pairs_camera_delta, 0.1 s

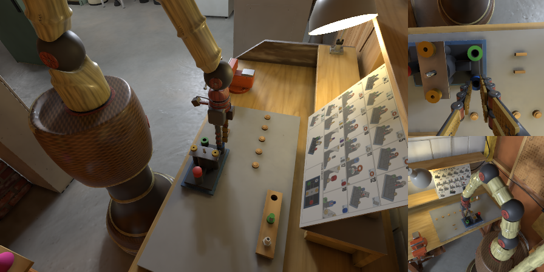R 62 15 832, 8 67 74, 34 -72 61, 17. Base. Camera 1522, -8 -67 -74

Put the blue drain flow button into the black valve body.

rotation rx=+0.0 ry=+0.0 rz=+0.0 grip=+8 | base forward=+0 left=+0 turn_left=+0.0
